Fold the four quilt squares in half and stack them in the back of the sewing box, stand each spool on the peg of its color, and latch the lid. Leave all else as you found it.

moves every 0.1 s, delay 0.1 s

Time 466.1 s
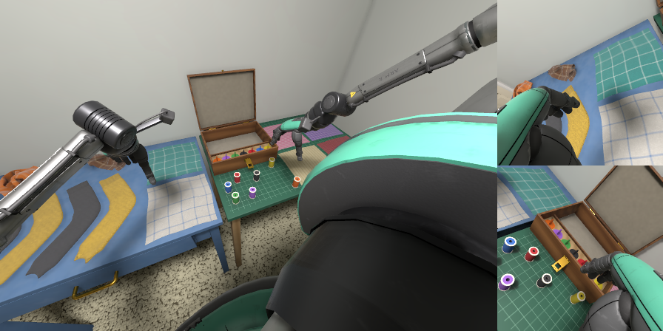C546 R535594362500600500434500575096t515488623i521606624m504606625r487607622l472604602e585487295 L429589331500600500567500425096t515512623i521394624m504394625r487393622l472396602e408564238 E458544

hold
L500500499
L500501498500501499500
L501504495500502498500e501511494
L501507490501503496500e502520489
L499509486501503495500e503525484
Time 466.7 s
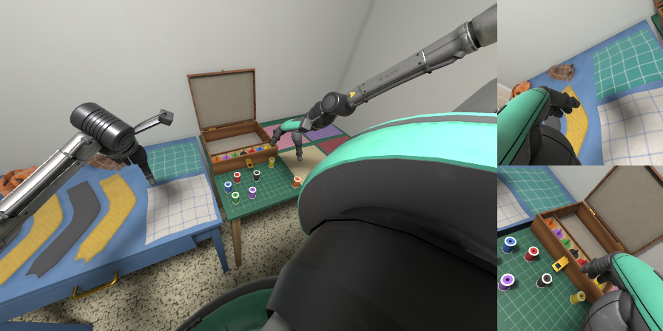C546 R535594362500600500434500575096t515488623i521606624m504606625r487607622l472604602e585487295 L429590330502600501565499424096t515512623i521394624m504394625r487393622l472396602e408569235 E458544

L497511482501503495500e504529480
L493512478502503495500e506532474
L488514474502503495500e508535469
L483514469502502497500e511534465
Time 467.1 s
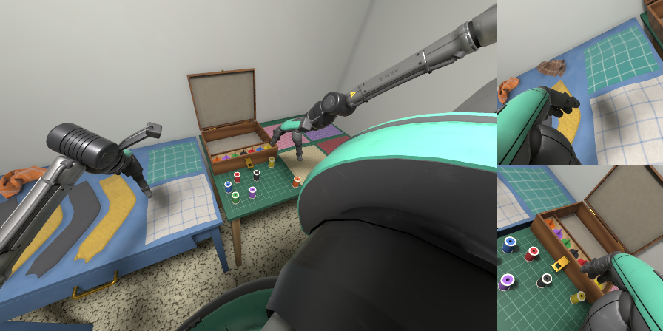C546 R535594362500600500434500575096t515488623i521606624m504606625r487607622l472604602e586487295 L427595322510599503561496421096t515512623i521394624m504394625r487393622l472396602e410582224 E458544

L479516464501500499500e513534461
L475515459501498500500e515530459
L473516456500497502500e516526457
L474515455499497504500e517521458
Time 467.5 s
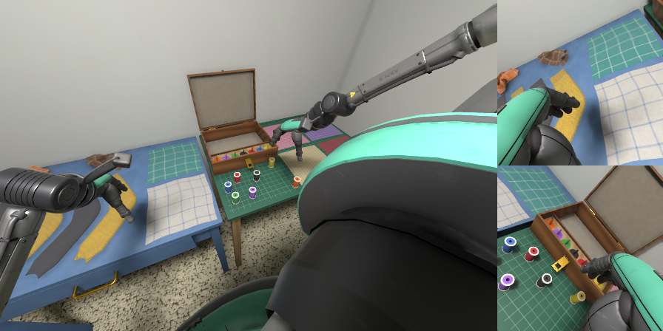C546 R535594362500600500434500575096t515488623i521606624m504606625r487607622l472604602e586487295 L417602305512599506562497421096t515512623i521394624m504394625r487393622l472396602e416596206 E458544

L475513455498497505500e517516461
L477511456497497505500e515512464
L481509461496498505500e513508470
L485506468496498505500e510505476
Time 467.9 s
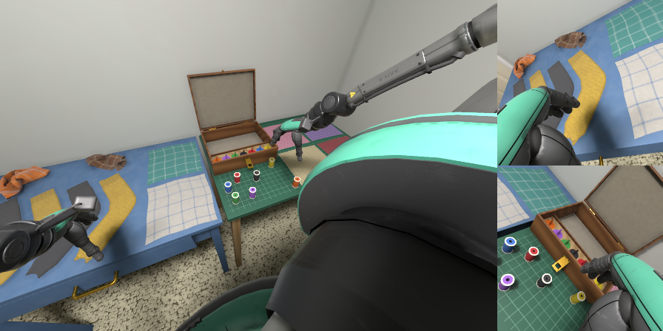C546 R535594362500600500434500575096t515488623i521606624m504606625r487607622l472604602e586488295 L406607286505600504565500424096t515512623i521394624m504394625r487393622l472396602e423602190 E458544

R500499500 L490504477497498504500e507502483
L494502485498499503500e504501490
Le502500496
L499500499499500500500
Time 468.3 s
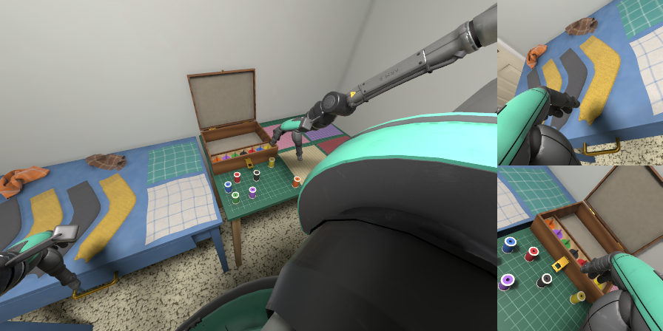C546 R535594362500600500434500575096t515488623i521606624m504606625r487607622l472604602e585487295 L402609277500600501567501426096t515512623i521394624m504394625r487393622l472396602e425602184 E458544

hold
hold
hold
R499500500
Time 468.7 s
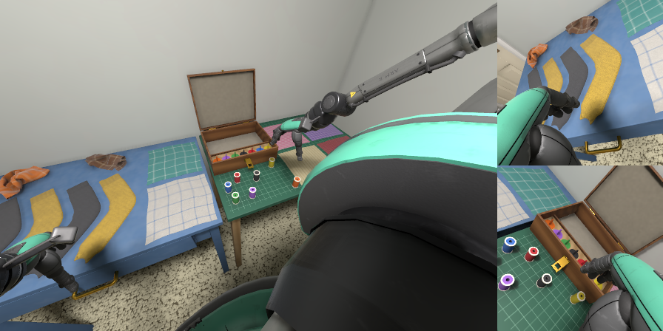C546 R535594362500600500434500575096t515488623i521606624m504606625r487607622l472604602e585487295 L402609277500600500567500426096t515512623i521394624m504394625r487393622l472396602e425602184 E458544

R496501500501499501500
R490503501502497503500
R483504501503496504500
R477505502504495505500
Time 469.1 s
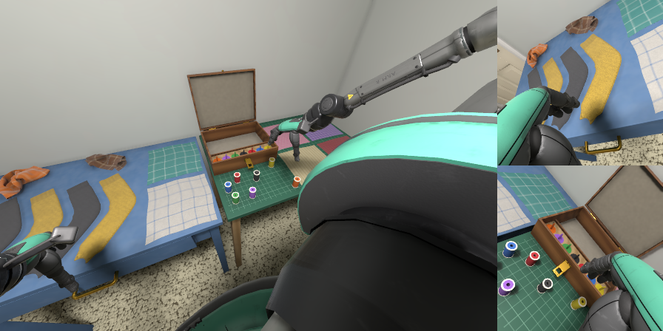C546 R531595362496600503431495572096t515488623i521606624m504606625r487607622l472604602e587490297 L402609277500600500567500426096t515512623i521394624m504394625r487393622l472396602e425602184 E458544

R471506502505494507500
R466506502506494509500
R462505502508494510500e508526518
R458504502509494511500e508530519
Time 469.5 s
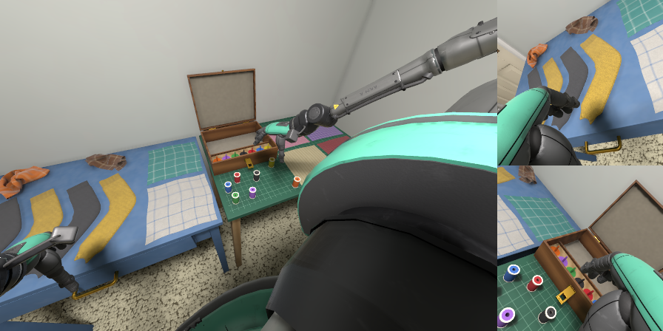C546 R518598363486599510427483566096t515488623i521606624m504606625r487607622l472604602e588496302 L402609277500600500567500426096t515512623i521394624m504394625r487393622l472396602e425602184 E458544

R455502501510495511500e507535520
R454500500511497511500e505540520
R454499500511499511500e505543519
R455498500511501511500e502548519
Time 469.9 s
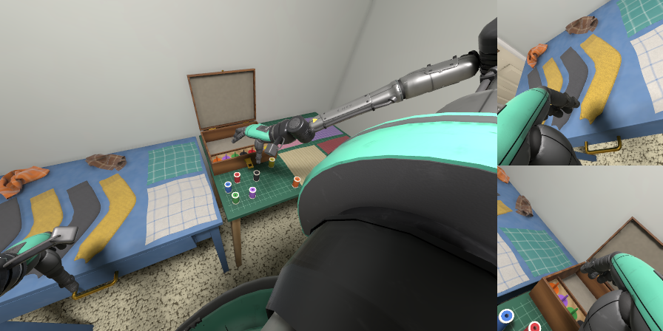C546 R495598365468591525428459556096t515488623i521606624m504606625r487607622l472604602e591515313 L402609277500600500567500426096t515512623i521394624m504394625r487393622l472396602e425602184 E458544

R457496499510503511500e499551517
R461495499509506510500e497553514
R465495498507508507500
R469496497505509505500
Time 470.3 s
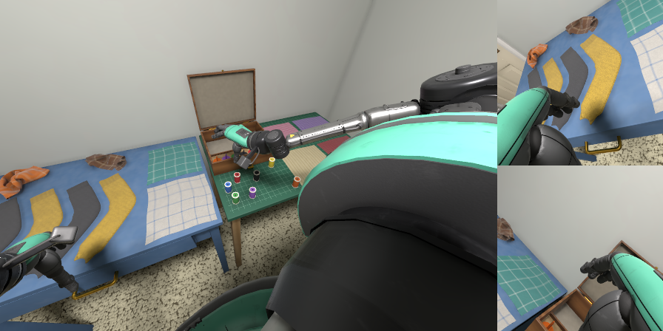C546 R478596365459582539439443555096t515488623i521606624m504606625r487607622l472604602e590537319 L402609277500600500567500426096t515512623i521394624m504394625r487393622l472396602e425602184 E458544

R473498496503510503500
R478501495501511500500e483557500
R482504492498511497500e481556496
R486507489496510495500e478552493
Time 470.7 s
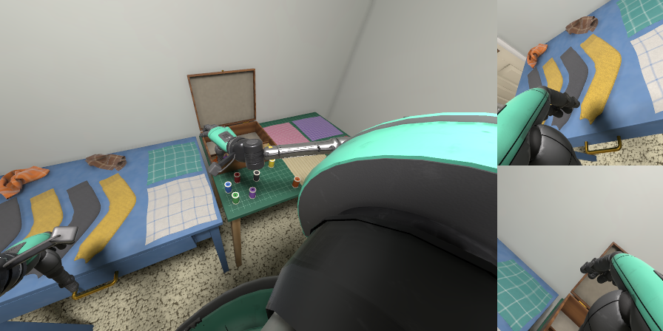C546 R469597363464581546448442562096t515488623i521606624m504606625r487607622l472604602e585556320 L402609277500600500567500426096t515512623i521394624m504394625r487393622l472396602e425602184 E458544

R488508486494508494500e477549489
R491510482491506493500e475546486
R492511480490504491500e474542484
R493511478489502491500e473538482
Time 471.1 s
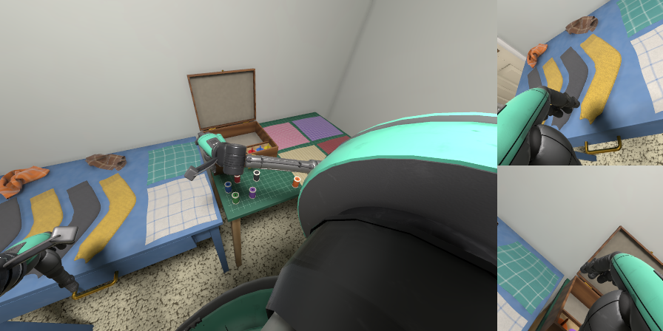C546 R464602355479590538449457575096t515488623i521606624m504606625r487607622l472604602e572582314 L402609277500600500567500426096t515512623i521394624m504394625r487393622l472396602e425602184 E458544

R494510476488500491500e473533481
R495511474488498491500e474529481
R495509474488496492500e475525481
R496506476488495493500e477521481
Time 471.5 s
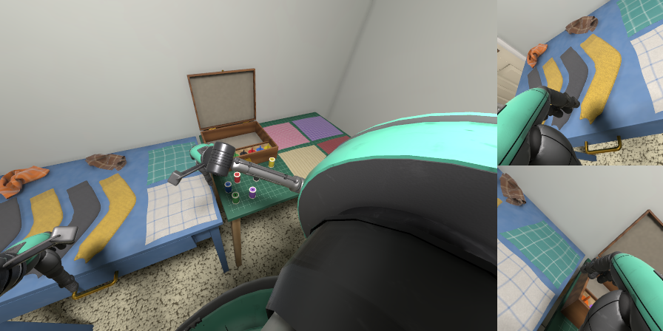C546 R462607344491598520443479580096t515488623i521606624m504606625r487607622l472604602e561595306 L402609277500600500567500426096t515512623i521394624m504394625r487393622l472396602e425602185 E458544

R497505477490495494500e479517483
R497504479491495494500e481513485
R498503482492495495500e484511487
R498501486494496497500e487508489
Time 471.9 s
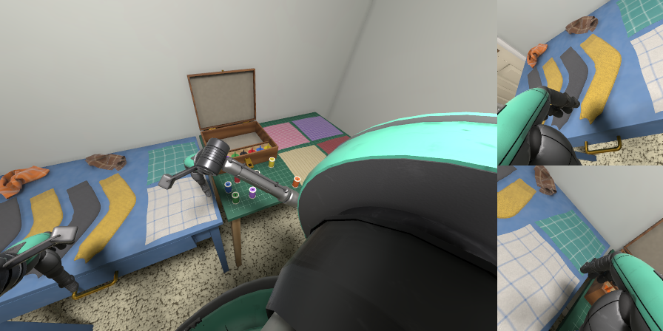C546 R461608335497600506437494577096t515488623i521606624m504606625r487607622l472604602e554600300 L402609277500600500567500426096t515512623i521394624m504394625r487393622l472396602e425602185 E458544

R499501489495496498500e491506492
R499500493e494503496
R500500497499499499500e498501498
hold
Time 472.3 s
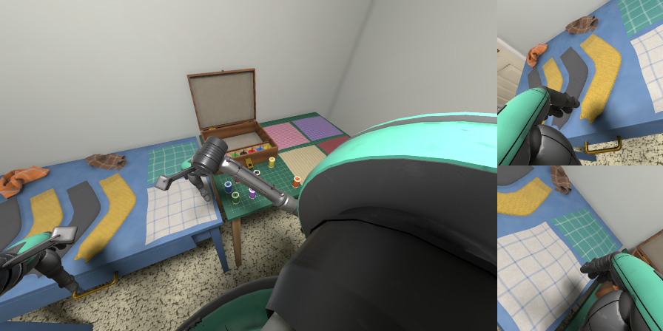C546 R461609330500600500433500574096t515488623i521606624m504606625r487607622l472604602e550603296 L402609277500600500567500426096t515512623i521394624m504394625r487393622l472396602e425602184 E458544

hold
hold
hold
E490501
E465502
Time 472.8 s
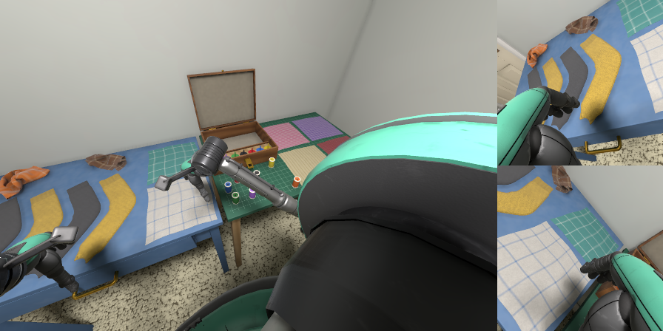C546 R460609330500600500432500574096t515488623i521606624m504606625r487607622l472604602e549603297 L401609276500600500567500426096t515512623i521394624m504394625r487393622l472396602e426602184 E457544

E436504
E418504
E423504
E448503
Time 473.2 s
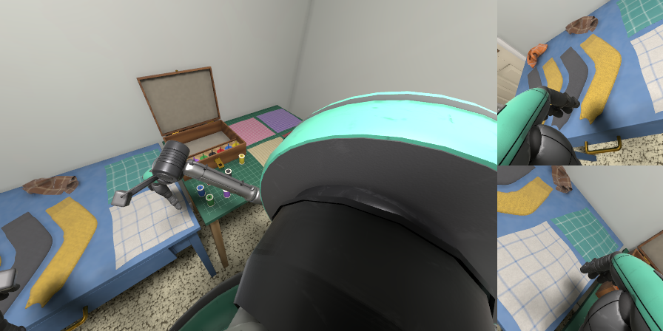C546 R436609317500600500416500554096t515488623i521606624m504606625r487607622l472604602e530602307 L392609250500600500584500446096t515512623i521394624m504394625r487393622l472396602e439602167 E443545

hold
hold
hold
hold
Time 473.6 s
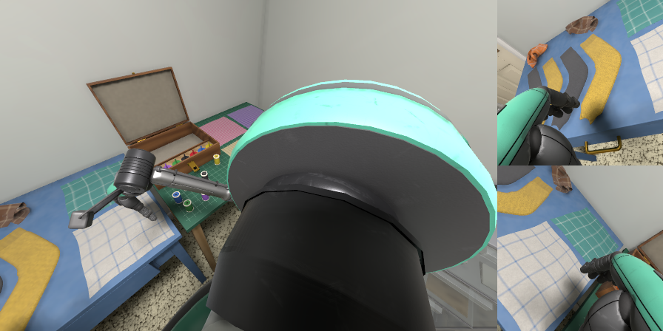C546 R425609308500600500410500543096t515488623i521606624m504606625r487607622l472604602e519602311 L390609236500600500590500457096t515512623i521394624m504394625r487393622l472396602e448602159 E435545

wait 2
E501500
E515501
E542502
E576503
E607505
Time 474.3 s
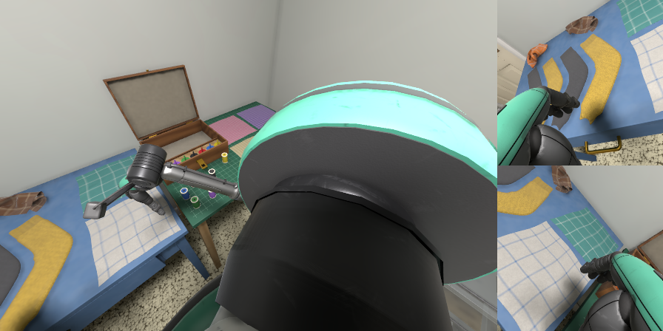C547 R437608318500600500417500555096t515488623i521606624m504606625r487607622l472604602e531602307 L392608251500600500583500445096t515512623i521394624m504394625r487393622l472396602e438602168 E443545

E630506
E642507
E642506
E630506
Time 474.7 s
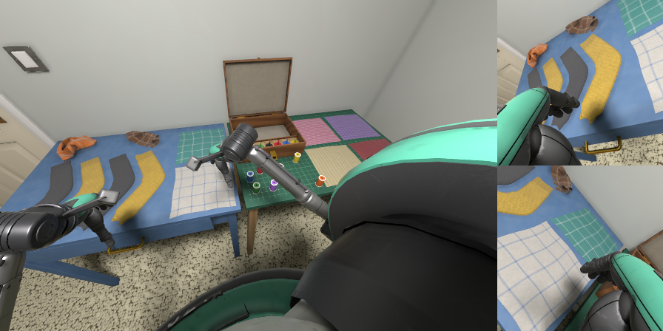C549 R488608337500600500454500589096t515488623i521606624m504606625r487607622l472604602e565601282 L417608301500600500546500411096t515512623i521394624m504394625r487393622l472396602e417601205 E472547

E607505
E574504
hold
hold
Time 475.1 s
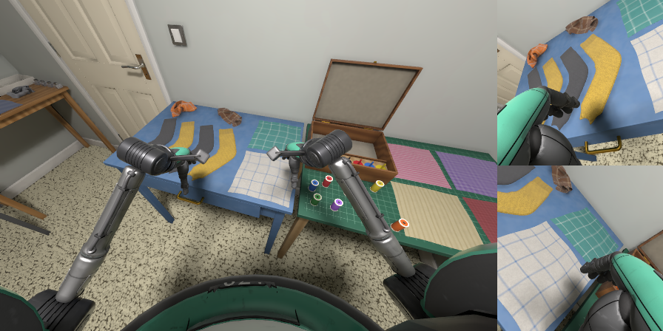C550 R538607331500600500498500600096t515488623i521606624m504606625r487607622l472604602e582601247 L458607330500600500502500400096t515512623i521394624m504394625r487393622l472396602e415600245 E499548

hold
hold
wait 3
B500499500
B500495498
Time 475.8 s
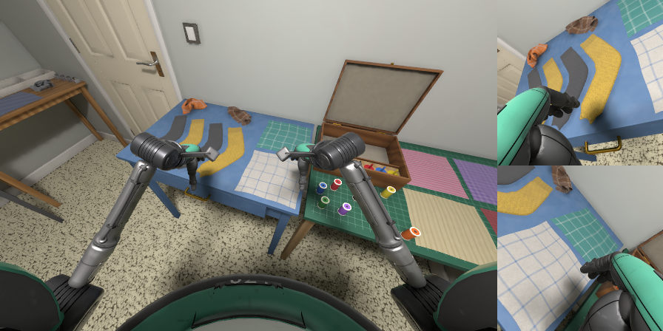C550 R540607330500600500500500600096t515488623i521606624m504606625r487607622l472604602e583601246 L460607331500600500500500400096t515512623i521394624m504394625r487393622l472396602e416600246 E500548

B500488496
B501481495
B501475493
B501469491
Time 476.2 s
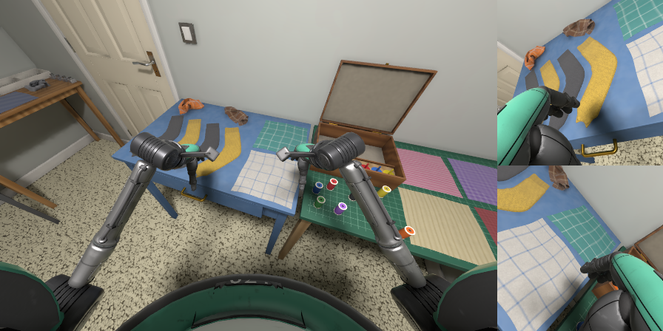C550 R540607330501600500500500600096t515488623i521606624m504606625r487607622l472604602e585601246 L460607331500600500500500400096t515512623i521394624m504394625r487393622l472396602e418600247 E500548

B501464489
B501459487
B500454486
B501450485
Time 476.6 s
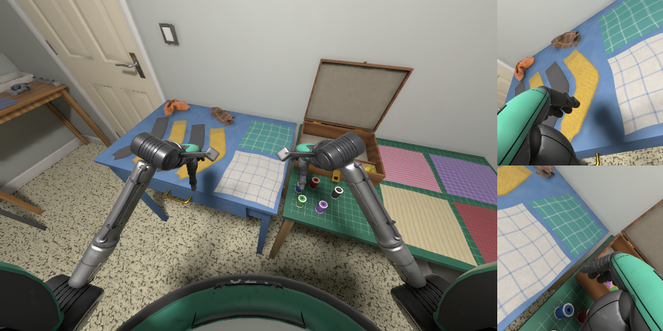C550 R540607330501600500500500600096t515488623i521606624m504606625r487607622l472604602e586601245 L460607331500600500500500400096t515512623i521394624m504394625r487393622l472396602e419600246 E500548

B501446484
B501443483
B501442482
B501441482
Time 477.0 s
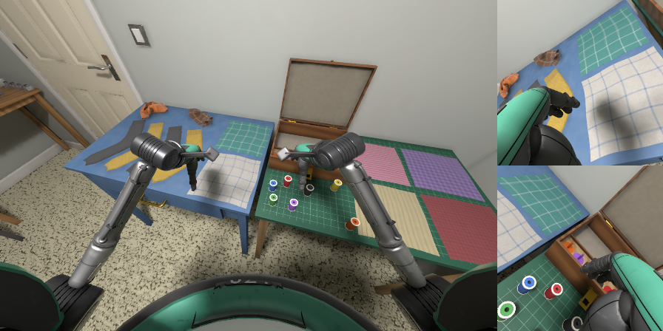C551 R540607330500600500500500600096t515488623i521606624m504606625r487607622l472604602e586601245 L460607331500600500500500400096t515512623i521394624m504394625r487393622l472396602e419600247 E500548

B501440482
B501440482
B501441482
B501442483
